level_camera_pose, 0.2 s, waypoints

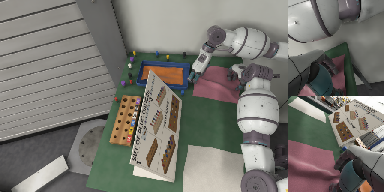R 187 924 680, -4 100 4, -71 0 -70, 46, tips 22 26 153, 30 93 154, 6 92 154. L 376 924 623, -6 100 0, 14 1 -99, 47, tips 21 -23 153, 30 -89 154, 6 -91 154. Base. Camera 945, -12 84 53, 99 14 0
R547731420496600504429500430046t500500500i500500500m500500500 L594731406494600500514501401047t500500500i500500500m500500500 B500500500

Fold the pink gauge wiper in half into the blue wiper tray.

R547732420496600504429500430021t501516497i500487498m500494499 L594732406494600501514502401020t502479496i500509498m500506499
